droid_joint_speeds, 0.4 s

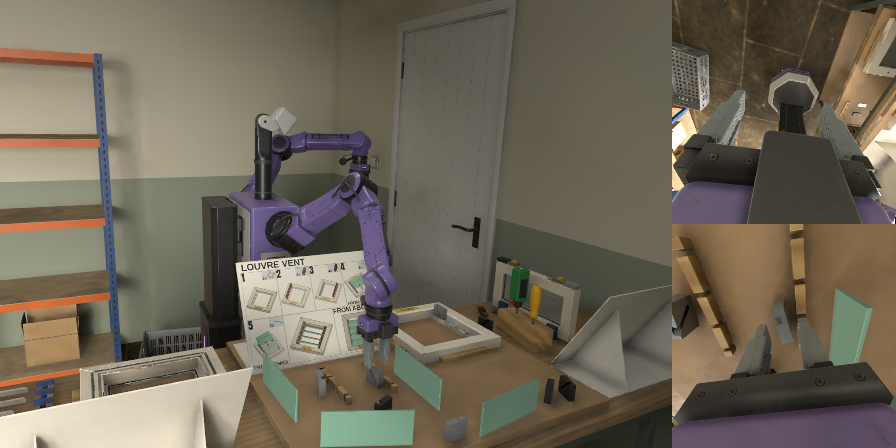R joints 142 36 -80 94 58 -62 -7, 138 -713 89, 0 0 -100, 100 9 0, 36. L joints 152 20 39 76 4 -111 65, 523 181 371, 0 0 -100, 0 -100 0, 94. Torso joints 747. Base. Camera -461 -1753 708, 41 89 -22, 91 -41 3

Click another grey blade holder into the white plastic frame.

[-0.02, 0.09, 0.07, -0.01, -0.04, 0.12, -0.16, 0.62, 0.00, 0.00, 0.00, 0.00, 0.00, 0.00, 0.00, 0.00, 0.000, 0.000, 0.000, 0.000]
